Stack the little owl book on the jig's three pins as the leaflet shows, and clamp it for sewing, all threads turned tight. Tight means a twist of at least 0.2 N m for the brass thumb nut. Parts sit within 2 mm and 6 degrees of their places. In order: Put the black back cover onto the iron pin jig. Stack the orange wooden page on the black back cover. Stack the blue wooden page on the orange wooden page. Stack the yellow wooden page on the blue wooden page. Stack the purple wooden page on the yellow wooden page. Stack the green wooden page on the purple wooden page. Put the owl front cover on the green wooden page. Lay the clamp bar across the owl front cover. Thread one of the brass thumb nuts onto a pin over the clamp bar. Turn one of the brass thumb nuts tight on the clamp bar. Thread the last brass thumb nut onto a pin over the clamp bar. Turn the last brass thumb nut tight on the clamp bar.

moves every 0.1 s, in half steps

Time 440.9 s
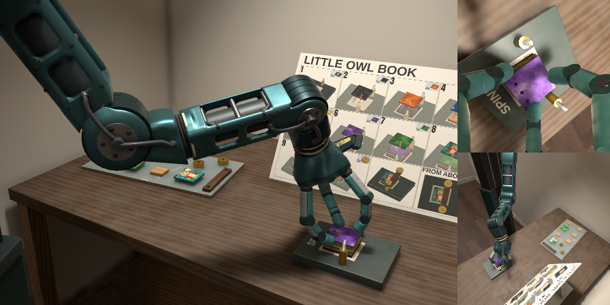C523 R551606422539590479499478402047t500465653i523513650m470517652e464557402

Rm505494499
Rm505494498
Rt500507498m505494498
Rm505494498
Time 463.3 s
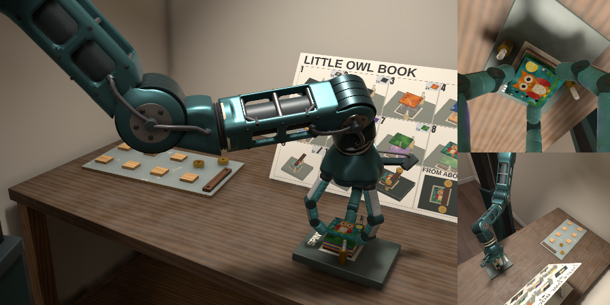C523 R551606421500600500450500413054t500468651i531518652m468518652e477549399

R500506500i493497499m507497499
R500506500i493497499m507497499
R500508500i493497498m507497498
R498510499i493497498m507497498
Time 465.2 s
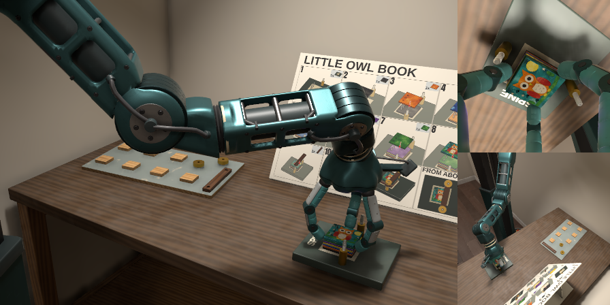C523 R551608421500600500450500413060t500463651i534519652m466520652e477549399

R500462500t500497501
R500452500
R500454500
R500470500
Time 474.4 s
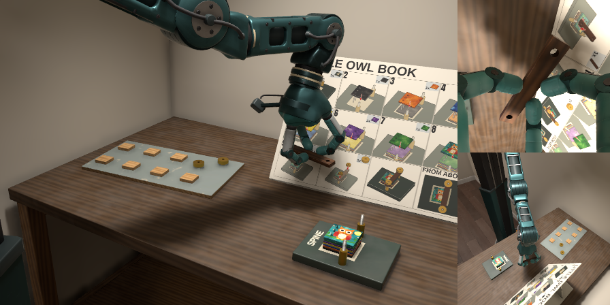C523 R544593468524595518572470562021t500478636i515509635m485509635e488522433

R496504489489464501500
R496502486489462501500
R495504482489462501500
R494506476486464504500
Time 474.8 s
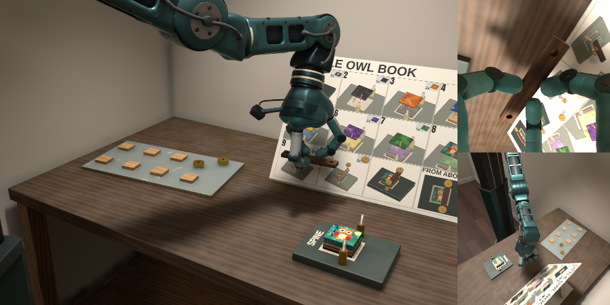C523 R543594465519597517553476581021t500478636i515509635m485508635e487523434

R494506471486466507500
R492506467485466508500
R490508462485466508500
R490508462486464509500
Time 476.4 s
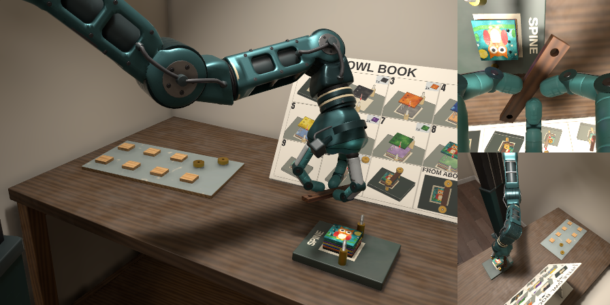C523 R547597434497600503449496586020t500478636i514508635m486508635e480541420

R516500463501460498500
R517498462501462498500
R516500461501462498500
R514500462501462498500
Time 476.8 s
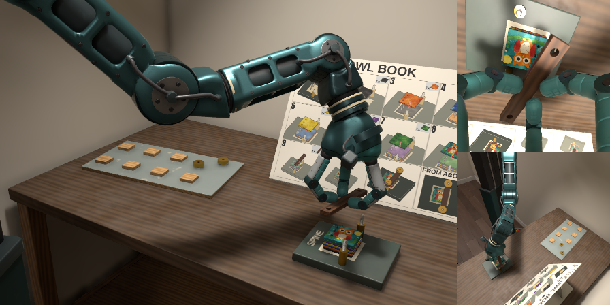C523 R551597426496600503427495568020t500478636i514508635m486508635e478545414

R513500464501464498500
R512508468500470497500
R510518474500476497500
R506528487500486497500
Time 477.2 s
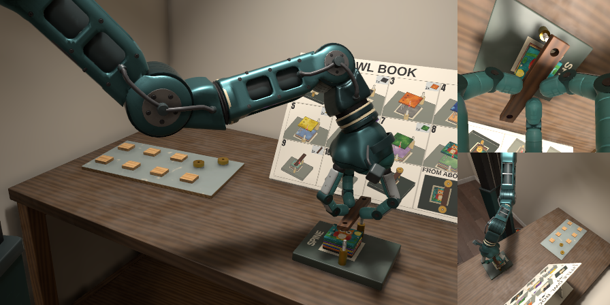C523 R553600420497600503415496552020t500478636i514508635m486508635e477548409

R502534494
R500524500500500500500
hold
hold
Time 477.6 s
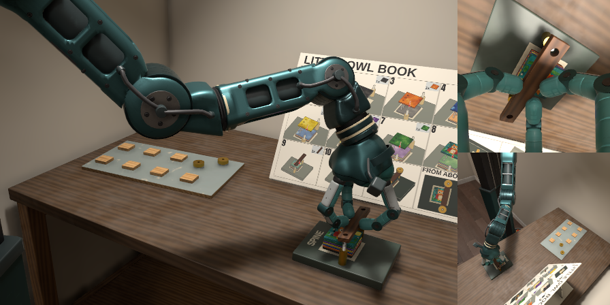C523 R553604420497600503414496551020t500478636i514508635m486508635e476548408

hold
R500498500503500505500
R502498501506500511500
R503496500506500511500
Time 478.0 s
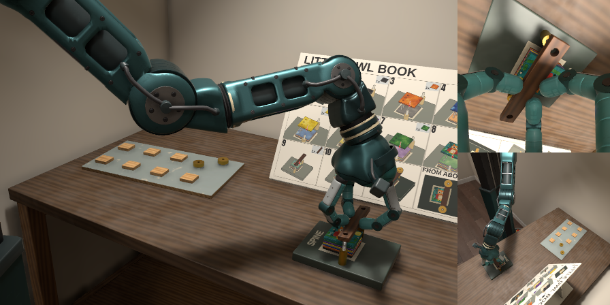C523 R553603420493600505415491551020t500478636i514508635m486508635e478547408

R501494498505500507500
hold
R499498502502500501500
hold
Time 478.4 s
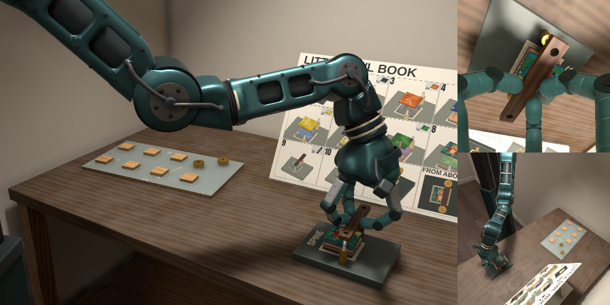C523 R553603420490599507415488551020t500478636i514508635m486508635e480545408

hold
hold
R500502500502500501500
R499504502502500504500
hold
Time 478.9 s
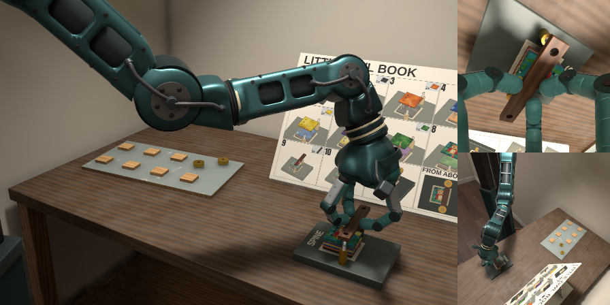C523 R553603420489599508415486551020t500478636i514508635m486508635e481545408

R500502500502500501500
R498504499
R498504499
R500504500
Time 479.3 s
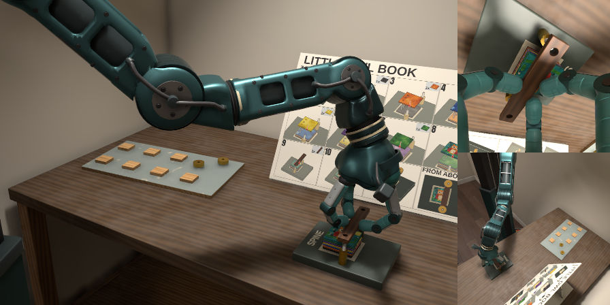C523 R553604420488599508415486551020t500478637i514508635m486508635e481545408

R500504500
R500506500
R500510500
R500510500
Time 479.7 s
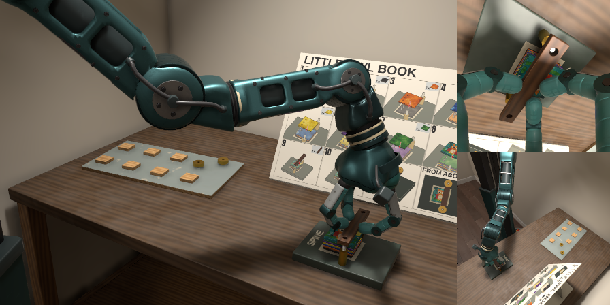C523 R553605420488599508415485551020t500477637i514508635m486508635e481544408

R500508500
R500510500
R498510499
R500510500
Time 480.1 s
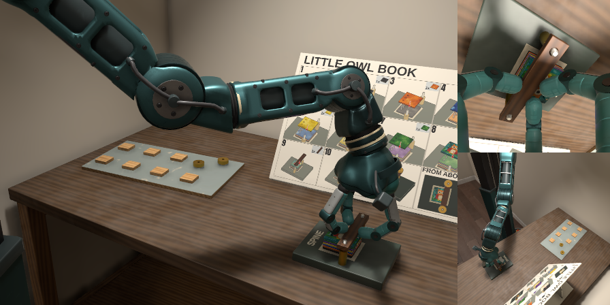C523 R553607420488599508415485551020t500477637i514508635m486508635e481544408

R500508500
R500506500
hold
hold
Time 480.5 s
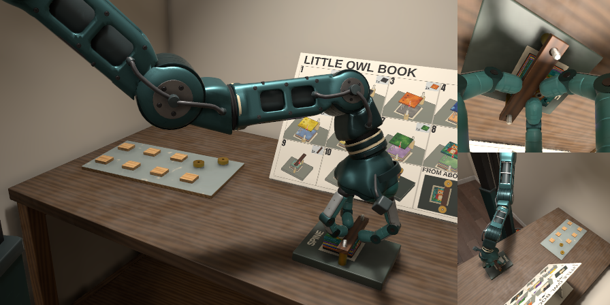C523 R553609420488599508415486551020t500477637i514508635m486508635e481544408

hold
Ri499499499m501499499
Rt500502499i503501500m498501500
Rt500498499i506504501m494504501
Rt500497500i507504502m492504502
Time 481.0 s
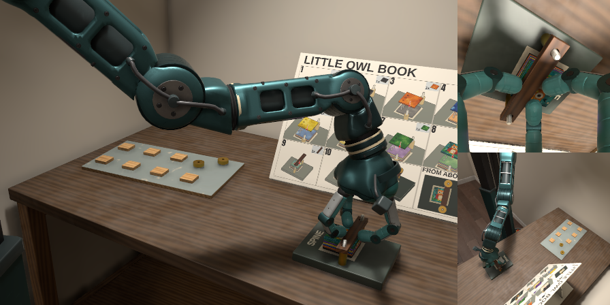C523 R553609420488599508415486551026t500477636i518510635m482510636e481544408

Ri506503501m493504501
Ri503502501m497502501
hold
hold
R499486502
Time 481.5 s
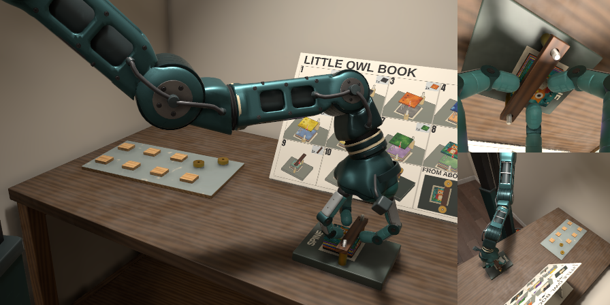C523 R553609420488599508415486551034t500474637i522513636m478513637e481544408

R499464502
R490450521500494500500
R475452553500486497500
R457464582500480494500
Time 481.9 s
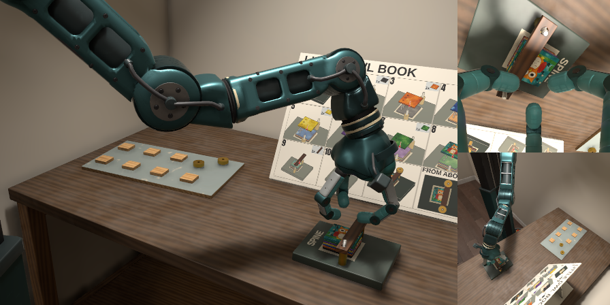C523 R552601423488599508414486549034t500474637i522513636m478513637e479546409

R447480594497478492500
R443492599495476490500
R441498597495474490500
R441500595495474490500
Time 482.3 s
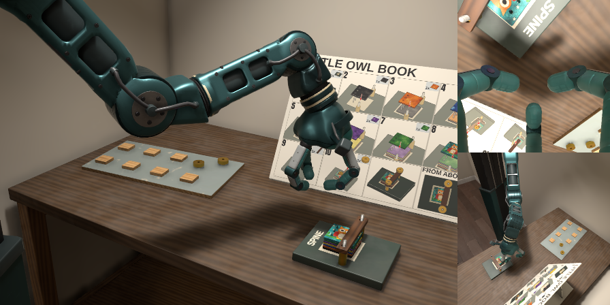C523 R539597444495600503405494532034t500474637i522513636m478513637e469551417

R441500595495474490500
R443500599495474493500
R444500597497474497500
R446500599500474500500
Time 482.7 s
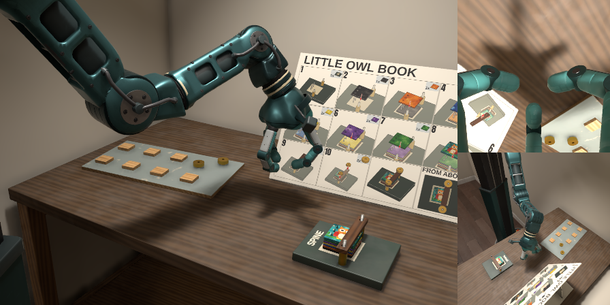C523 R527597464500600500401500513034t500474637i522513636m478513637e461553425

R446500599502474501500
R446500599502476501500
R446500599500476500500
R444502597501476498500
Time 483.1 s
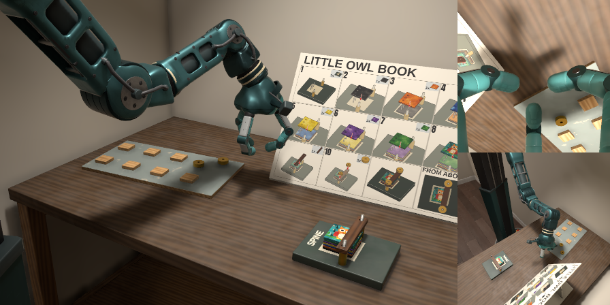C523 R516597485500600499400500495034t500474637i522513636m478513637e457550434

R444504594503476500500
R445520587502478501500
R450540578500480500500
R459556562500484500500
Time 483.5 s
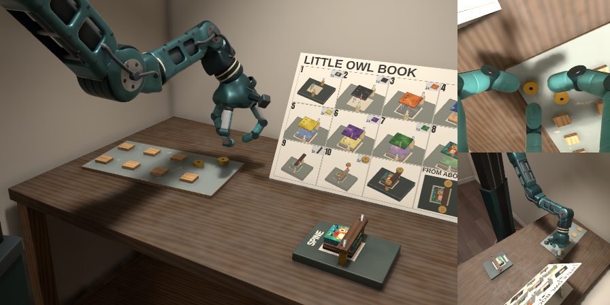C523 R506600501500600499402500481034t500474637i522513636m478513637e454545443

R469556545502490501500
R482546527503494500500
R491534513
R496522505
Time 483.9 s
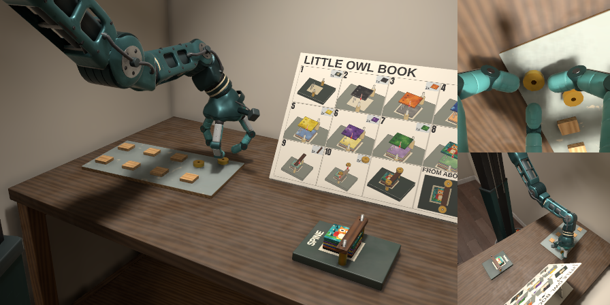C523 R500612510500600500403500474034t500474637i522513636m478513637e453542447

hold
hold
hold
hold
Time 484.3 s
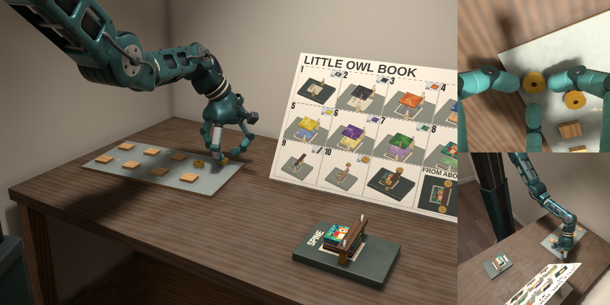C523 R499613510500600500403500474034t500474637i522513636m478513637e452542448

R500512500t500499500i501501500m499501500
R499524502
R499526502
R499518502
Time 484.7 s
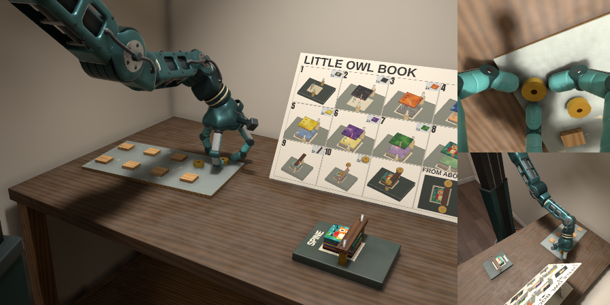C523 R499617510500600500403500474036t500474637i523513637m477513637e453540449

R500510500
hold
hold
hold
Rt500506500i496497500m505497500
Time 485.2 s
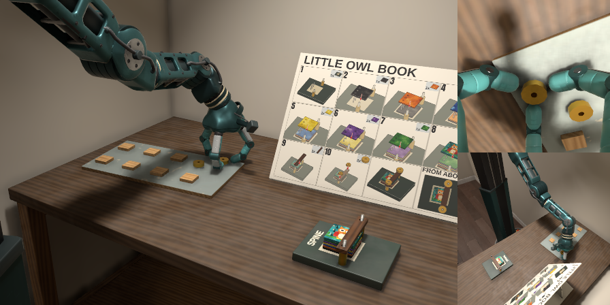C523 R499618510500600500403500474036t500474637i523513637m477513637e453539450

hold
Ri496497500m505497500
Rt500503500i495497500m505497499
Rt500503500m505497500
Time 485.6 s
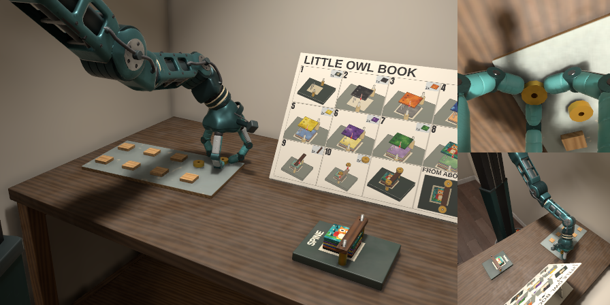C523 R499618510500600500403500474024t500480637i518510637m483510637e453540450

Rt500501500i499500500m505497500
Rt500500499i497499498m502499498
R500502500t500502497i495497496m504497495
Rt500502498i496497497m503498497
hold
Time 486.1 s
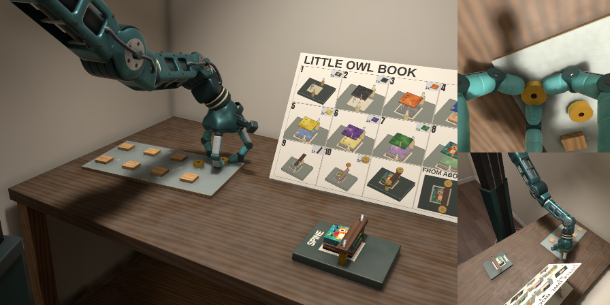C523 R499618510500600500403500474022t500480636i517510636m484509636e453539450

Rt500501499
hold
Rm503498498
R500494500
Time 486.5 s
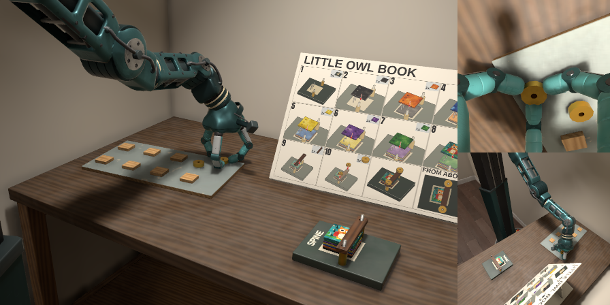C523 R499618510500600500403500474022t500480636i517510636m484509636e453539450

R500482500i497498498e500482500
R500466500i497498498e502462501
R500454500e502452501
R498454499e500454500
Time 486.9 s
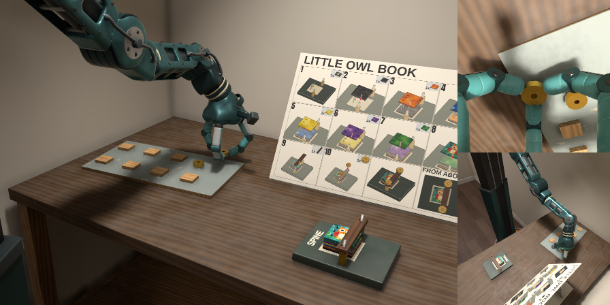C523 R499613510500600500403500474022t500480636i517510636m484509636e453534450

R498464499t500501500i497498498e502460501
R500480500i497498498m503498498e502476501
Rm503498498
Ri497498498m503498498
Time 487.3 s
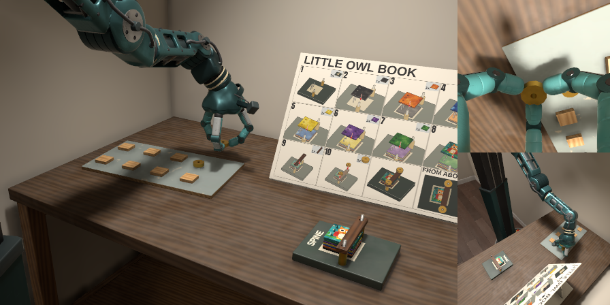C523 R499607510500600500403500474023t500480636i517510636m484509636e453528450

Ri497498498m503498498
Ri497497498m503498498
Ri497497498m503498498
R498494496500498500500i497497498m503498498
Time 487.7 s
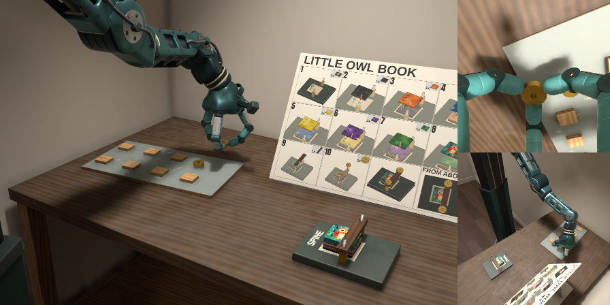C523 R499607510500600500403500474023t500480636i517510636m484509636e453528450

R498488490500496500500i497497498m503497498
R496478483500492500500i497497499m503497498
R494468476499490502500i497497499m503497498
R491464468499486502500i497497498m503497498
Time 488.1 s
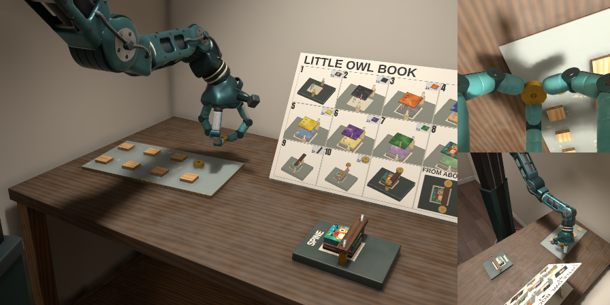C523 R498602506500600500405500468023t500480636i517510637m484509636e451534444

R490464460500482500500t500502499i497497498m503497498
R485474447500478500500i496496497m504497497
R482484436500472500500i496496497m504496497
R481494433499470502500i496496497m504496497
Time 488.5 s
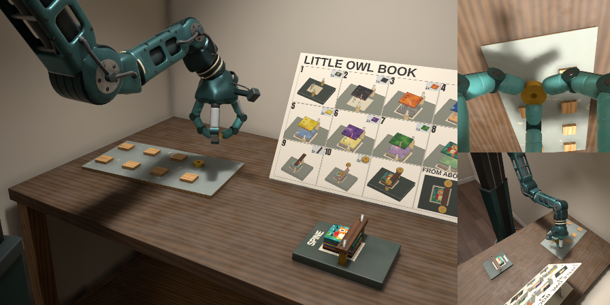C523 R495597495500600500412500452022t500480636i517510636m484509636e447544431

R483500437499472502500i496496497m504496497
R487500448500478500500i497497498m503497498
R489498461500484500500i498497498m502497498
R494496479i498497498m502497498
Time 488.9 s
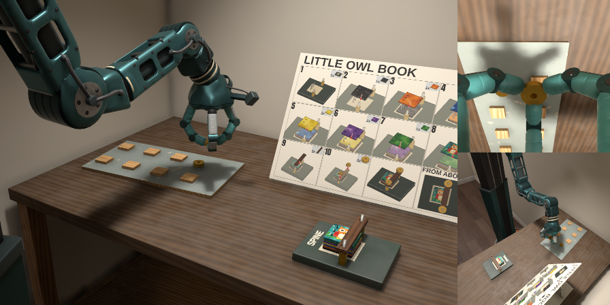C523 R493597485500600500420500440022t500480636i517510636m484509636e442550421

R498498493i498497498m502497498
R500500500499500502500i498497498m502497498
Ri498497498m502497498
Ri498497498m502497498
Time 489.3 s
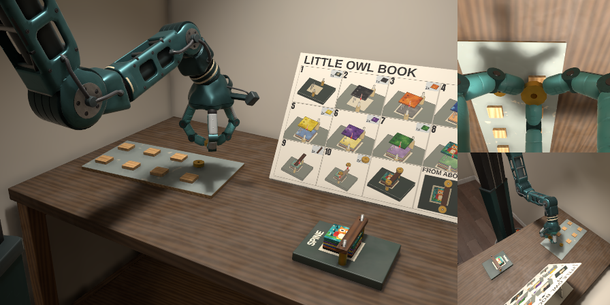C523 R493596484500600500420500440022t500480636i517510636m484509636e442550420

Ri498497498m502497498 B500500495
Ri498497498m502497498 B500500485
Ri498497499m502497499 B500500472
R501500498i498497499m502497499 B500500460
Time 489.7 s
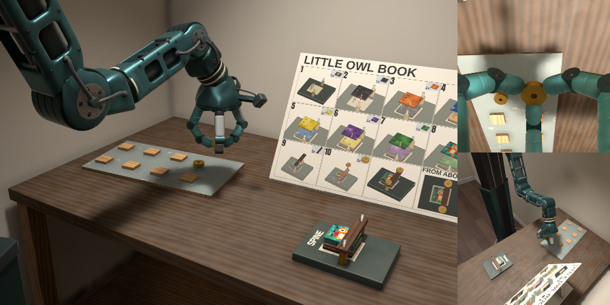C523 R498596480500600499417500444023t500480636i517510636m484509636e444550419

Ri498497499m502497499 B500500448
Ri497497498m503497498 B500500439
R501500498i497497498m503497498 B500500431
R501500498i497497498m502497498 B500500426
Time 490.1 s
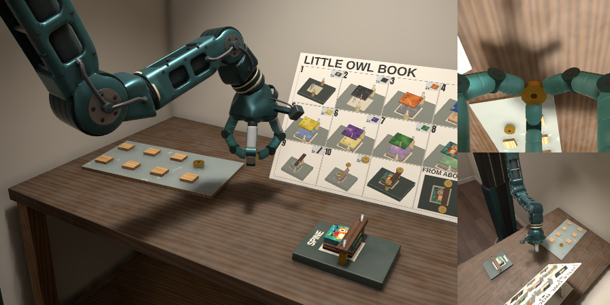C523 R517597465500600500408499460023t500480636i517510636m484509636e451550415

Ri498497498m502497498 B500500421
Ri498497498m502497498 B500500418
Ri498497498m502497498 B500500419
Ri498497498m502497498 B500500422
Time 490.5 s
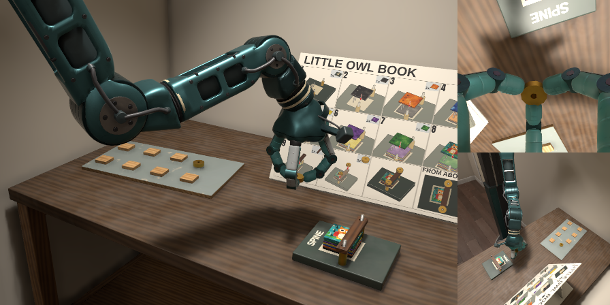C523 R535597440499600500402499482022t500480636i517510636m484509636e460550407

Ri498497498m502497498 B500500427
Ri498497499m502497499 B499500433
Ri498497499m502497499 B499500442
Ri498497499m502497499 B500500452
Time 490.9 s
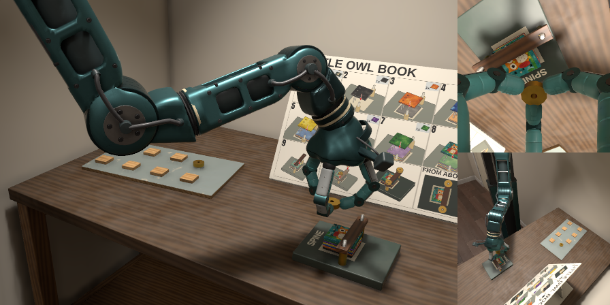C523 R546597418499600500400499501023t500480636i517510636m484509636e466550399

Ri498497498m502497498 B500500463
R500500503i498497498m502497498 B500500476
Ri498497498m502497498 B500500488
R499498504i498497498m502497498
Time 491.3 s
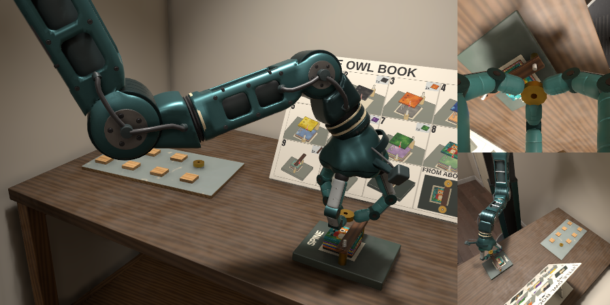C523 R548597411499600500400499507023t500480636i517510636m484509636e468550395

Ri498497498m502497498
Ri498497499m502497499
Ri498497499m502497499
Ri498497499m502497499
